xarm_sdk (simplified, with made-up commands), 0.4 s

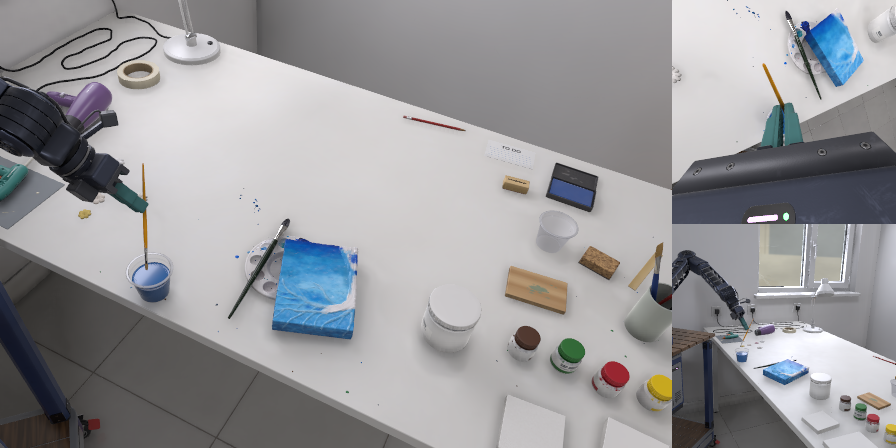R 584 161 937, 57 -7 -82, 54 -72 43, 4. Camera 616 -593 1633, 29 63 -71, 94 -34 9
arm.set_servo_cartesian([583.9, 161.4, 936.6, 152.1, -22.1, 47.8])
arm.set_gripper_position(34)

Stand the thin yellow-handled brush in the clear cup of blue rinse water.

arm.set_servo_cartesian([583.9, 161.7, 887.9, 152.1, -22.0, 47.8])
arm.set_gripper_position(3)
